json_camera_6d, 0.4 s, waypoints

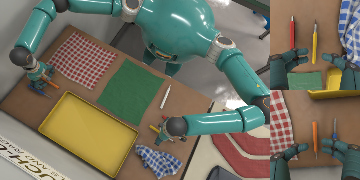R -442 -50 859, -7 32 95, -51 80 -30, 31, tips 0 -24 129, 12 24 130, -12 24 130. L 128 202 811, -7 32 94, -55 78 -30, 31, tips 0 25 130, 12 -24 130, -12 -24 130. Base. Camera 1669, 7 -32 -95
{"right": {"position": [-0.442, -0.050, 0.859], "rotation": [0.856, 0.505, -0.110, -0.513, 0.803, -0.304], "gripper": 0.031, "thumb": [0.000, -0.024, 0.129], "index": [0.012, 0.024, 0.130], "middle": [-0.012, 0.024, 0.130]}, "left": {"position": [0.128, 0.202, 0.811], "rotation": [0.834, 0.537, -0.125, -0.547, 0.780, -0.304], "gripper": 0.031, "thumb": [0.000, 0.025, 0.130], "index": [0.012, -0.024, 0.130], "middle": [-0.012, -0.024, 0.130]}, "base": [0.000, 0.000, 0.000]}

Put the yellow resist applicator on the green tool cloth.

{"right": {"position": [-0.444, -0.045, 0.870], "rotation": [0.856, 0.504, -0.112, -0.513, 0.806, -0.296], "gripper": 0.025, "thumb": [0.000, -0.019, 0.128], "index": [0.012, 0.021, 0.130], "middle": [-0.012, 0.021, 0.130]}, "left": {"position": [0.127, 0.207, 0.824], "rotation": [0.834, 0.537, -0.125, -0.548, 0.779, -0.304], "gripper": 0.025, "thumb": [0.000, 0.019, 0.128], "index": [0.012, -0.020, 0.129], "middle": [-0.012, -0.020, 0.129]}, "base": [0.000, 0.000, 0.000]}
